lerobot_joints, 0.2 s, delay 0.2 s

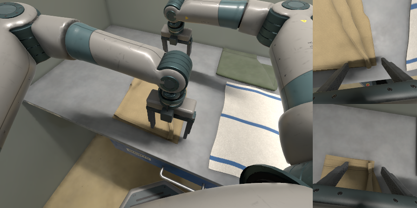R joints 94 35 -97 84 -105 87 -92, 748 -292 831, 22 -22 -95, -63 -77 3, 110. L joints 97 -3 -95 120 93 -80 87, 345 -121 824, -2 -2 -100, -57 -82 3, 110. Torso joints 569. Base. Head -14 53. Camera 128 -20 1286, 58 -15 -80, -25 -97 0
{"right_j1.pos": 93.6, "right_j2.pos": 35.4, "right_j3.pos": -96.8, "right_j4.pos": 83.8, "right_j5.pos": -105.0, "right_j6.pos": 86.6, "right_j7.pos": -91.6, "right_grip.pos": 86, "left_j1.pos": 96.6, "left_j2.pos": -2.6, "left_j3.pos": -95.3, "left_j4.pos": 119.8, "left_j5.pos": 93.0, "left_j6.pos": -80.1, "left_j7.pos": 86.9, "left_grip.pos": 86, "t1.pos": 569.2, "forward.pos": 0.0, "left.pos": 0.0, "turn_left.pos": 0.0, "pan.pos": -14.2, "tilt.pos": 52.7}

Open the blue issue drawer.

{"right_j1.pos": 94.9, "right_j2.pos": 36.4, "right_j3.pos": -95.9, "right_j4.pos": 88.3, "right_j5.pos": -103.1, "right_j6.pos": 89.2, "right_j7.pos": -88.2, "right_grip.pos": 86, "left_j1.pos": 99.4, "left_j2.pos": 1.0, "left_j3.pos": -91.8, "left_j4.pos": 120.2, "left_j5.pos": 97.5, "left_j6.pos": -82.2, "left_j7.pos": 82.1, "left_grip.pos": 86, "t1.pos": 569.2, "forward.pos": 0.0, "left.pos": 0.0, "turn_left.pos": 0.0, "pan.pos": -14.1, "tilt.pos": 52.6}
